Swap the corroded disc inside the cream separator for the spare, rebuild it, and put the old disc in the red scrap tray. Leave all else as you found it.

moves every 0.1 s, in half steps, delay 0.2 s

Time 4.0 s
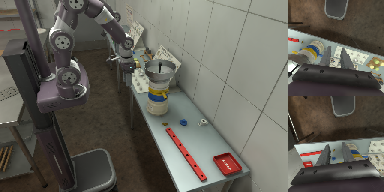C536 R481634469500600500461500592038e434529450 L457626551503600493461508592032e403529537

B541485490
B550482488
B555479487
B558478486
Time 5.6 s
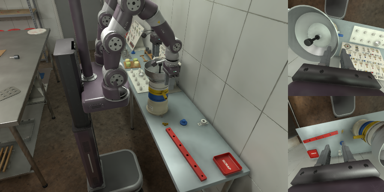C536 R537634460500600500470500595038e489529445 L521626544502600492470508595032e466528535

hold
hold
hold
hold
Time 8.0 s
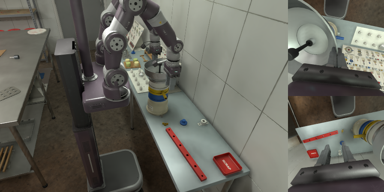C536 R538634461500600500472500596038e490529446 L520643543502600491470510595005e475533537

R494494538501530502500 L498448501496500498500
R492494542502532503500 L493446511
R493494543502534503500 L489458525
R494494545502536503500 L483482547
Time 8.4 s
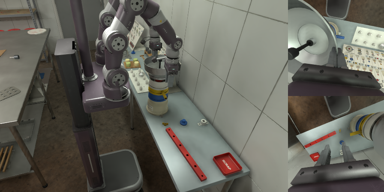C536 R537634467498600501489499599038e490529447 L520635544503599489471512595005e470531537

R492494546504536502500 L475504568
R491494544504536502500 L469516585
R492496542502536503500 L463522596
R493500539502536503500 L460524599
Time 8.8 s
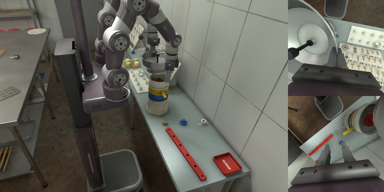C536 R536632479496600503520498598038e492530451 L515633558503599488471513595005e467530542

R493502536502536503500 L462522598
R494506534504536502500 L461524597
R495508531504536502500 L461528597
R494512526502536503500 L462534594
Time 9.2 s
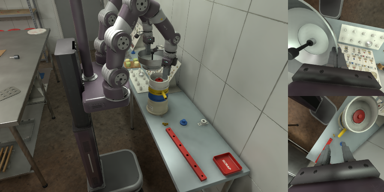C536 R535633486495600505543498590038e493531454 L508638577504599488471513595005e468533550

R496514525502536503500 L464542590
R497518523504536502500 L469554585
R497520518504536502500 L471564577
R495524515502536503500 L474574563
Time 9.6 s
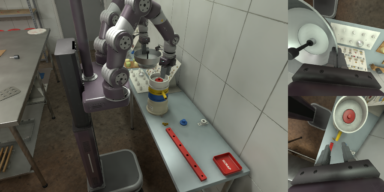C536 R534637494494599509569498573038e496533458 L500649600503599488471513595005e469541568

R496526514502536503500 L479580551
R497528511502536503500 L482584541
R498530508501534502500 L487588529
R499530505503532501500 L489592518
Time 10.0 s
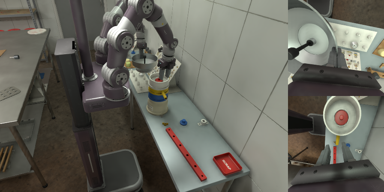C536 R534643497494599511586499551038e499535461 L495666612503599488470512595005e472554582

R498528501503528501500 L493592511
R497522499501520502500 L497580502
R497516499501512502500 L498562497
R499512498 L500542496
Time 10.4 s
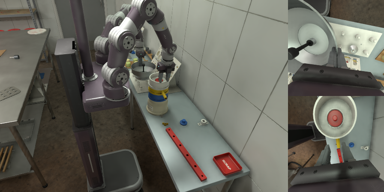C536 R534649499495599513595500532038e502538464 L494686616503599488470512595005e475569590

R500512496 L500524496
R498508497 L500510496
R498504497 L498502497
hold
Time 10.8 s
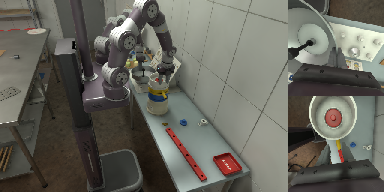C536 R534652499495599514595500530038e503539465 L494693616503599488470512595005e476575592

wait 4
R500498496 L501494495497500499500
hold
hold
hold
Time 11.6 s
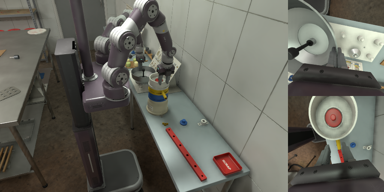C536 R534652499495599514595500530038e503539465 L494693616504599488470513595005e476575592

R504510495 L502504492
R509526495 L504510486
R509542495 L503518489500500500500
R505554497 L501520495
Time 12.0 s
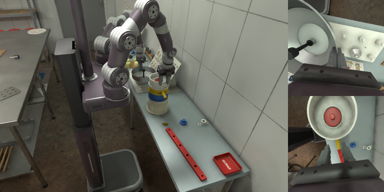C536 R535655498495599514595500530038e505541466 L495694614504599488470512595005e477576592

R501562497 L498520497
R496562498 L499514498
R496552498 L498506497
R497542499
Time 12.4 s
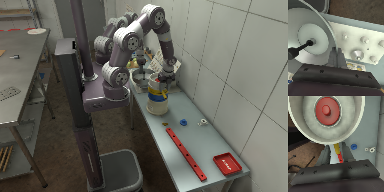C536 R536668498495599514595501530038e512550471 L495699614503599488470512595005e478580593

R497530502
R496522505
hold
R497502499
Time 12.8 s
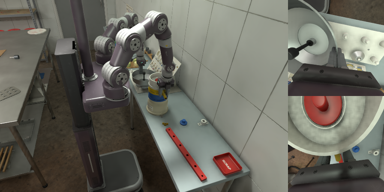C536 R536676499495599514595500530038e515555474 L495699614503599489470512595005e478580593

hold
R498498497500500500462 L498498497500500500527
hold
hold
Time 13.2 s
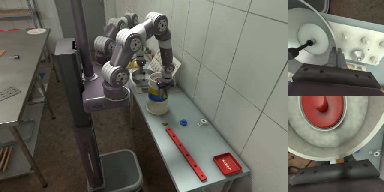C536 R535677500495599514595500530035e515556474 L495699614504599489470512595006e478580593

hold
hold
hold
R499482498 L499478498
R499462498 L499458498
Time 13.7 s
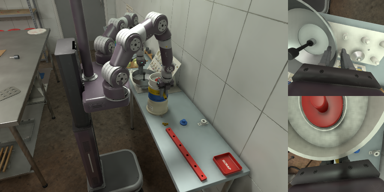C536 R535677499495599514595500530019e515556474 L495700614503599488470512595032e478580593

R499440498 L498434497500504500500
R498424497 L498418497500510500500
R500416493 L499410494502520499500
R503420489 L501408490502532499500
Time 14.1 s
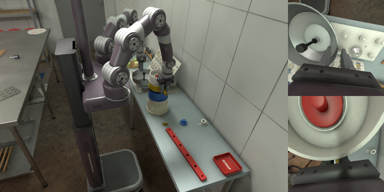C536 R535665500496599514595500530019e510547470 L495687614503599488474512596032e476570590

R511440480501504502500 L505412485502538499500
R522464466503508501500 L507418480502538499500
R534496450502512499500 L508426474502538499500
R540524437500514500500 L508430470502538499500
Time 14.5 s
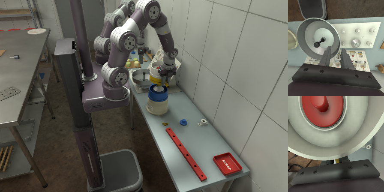C536 R538652495496599514596500528019e505540463 L496668611502599490499510599032e473556581

R543542431500516500500 L511436463500538500500
R546550427499516498500 L513442458499538498503
R547554426499516498500 L514450453501536497500
R547556426501516497500 L515454445502536499500
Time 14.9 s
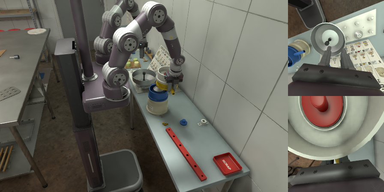C536 R548660481497599514599501517019e514544458 L498655604500600491527509596035e471546572

R546556425501516497500 L516460440502538499500
R546554425500516500500 L520466435501538497503
R548554424500516500500 L523472431501538497500
R549556425499516498500 L524478426499538498500
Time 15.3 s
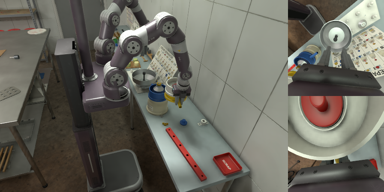C536 R558672465498599515600501504019e526554450 L502646592499600493553507585038e470539561

R547556426501516497500 L526484420499536498500
R546554427501516497500 L527490415501536497504
R547558429499516498500 L528496410501538497500
R544564433499516498500 L531498406501538497503
